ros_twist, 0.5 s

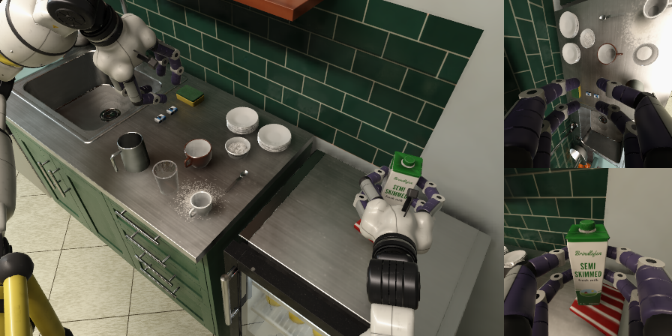R 980 175 173, 69 67 -26, 69 -72 0, 59, tips 29 -42 234, 29 43 234, -29 43 234, -29 -42 234. L 519 670 302, 42 27 -87, -79 -36 -50, 35, tips 30 31 234, 29 -30 234, -29 -31 234, -29 31 234. Camera 372 -210 910, 30 60 -74, 90 -43 2

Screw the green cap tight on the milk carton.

right_twist: {linear: {x: 0.055, y: -0.049, z: -0.034}, angular: {x: 0.00, y: -0.01, z: -0.06}}
right_gripper: {position: 0.044}
right_thumb: {thumb_x: 0.000, thumb_y: 0.000, thumb_z: 0.000}
right_index: {index_x: 0.000, index_y: 0.000, index_z: 0.000}
right_middle: {middle_x: 0.000, middle_y: 0.000, middle_z: 0.000}
right_ring: {ring_x: 0.000, ring_y: 0.000, ring_z: 0.000}
left_twist: {linear: {x: 0.000, y: 0.000, z: 0.000}, angular: {x: 0.00, y: 0.00, z: 0.00}}
left_gripper: {position: 0.035}
left_thumb: {thumb_x: 0.000, thumb_y: 0.000, thumb_z: 0.000}
left_index: {index_x: 0.000, index_y: 0.000, index_z: 0.000}
left_middle: {middle_x: 0.000, middle_y: 0.000, middle_z: 0.000}
left_ring: {ring_x: 0.000, ring_y: 0.000, ring_z: 0.000}
